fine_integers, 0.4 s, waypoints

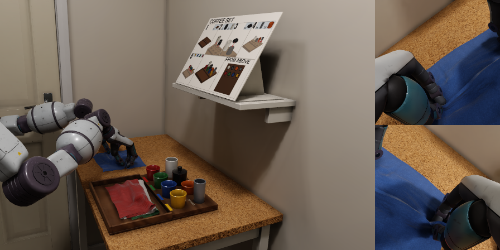R 705 9 20, 0 1 -100, 100 2 0, 0, tips 24 63 147, 30 81 154, 6 80 153. L 718 195 20, 0 0 -100, -99 15 0, 0, tips 20 -56 150, 31 -69 154, 6 -75 152. Base. Camera 190 -1264 570, 55 80 -26, 83 -56 4
70451,885,1950,-21985,-22330,-25,0,2398,6277,14669,2960,8147,15354,583,7957,15315,71775,19506,1971,20501,-23775,24,0,1972,-5644,14952,3101,-6898,15384,640,-7486,15154,0,0,0

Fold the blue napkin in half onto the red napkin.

70364,866,1521,-21945,-22312,107,0,2496,7253,14243,2960,6747,14954,585,7346,15084,71720,19430,1519,20456,-23769,-60,0,2432,-7434,14174,2922,-5066,14642,638,-7359,15152,3,13,1
